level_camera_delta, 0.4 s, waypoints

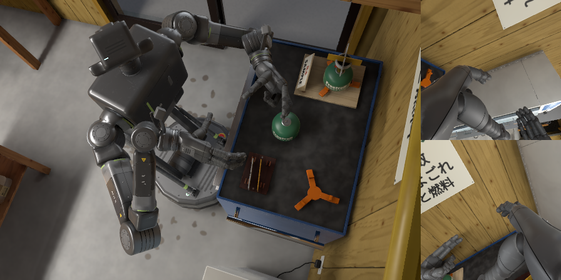R -83 1009 345, 78 40 48, 57 -11 -82, 96, tips 15 -31 112, 21 124 112, 4 125 113, -13 126 109, -29 119 90. L 20 1036 438, -40 -17 -90, -89 -19 42, 96, tips 15 12 123, 23 -106 124, 6 -106 125, -10 -40 67, -21 -39 60. Base. Camera 1424, -12 94 31, 99 13 0

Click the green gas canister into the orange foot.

R572624554492477516500t500500500i500500500m500500501r500500500l500502498 L500500500500500500500t500500500i500500500m500500500r500500500l500500500 B500500500
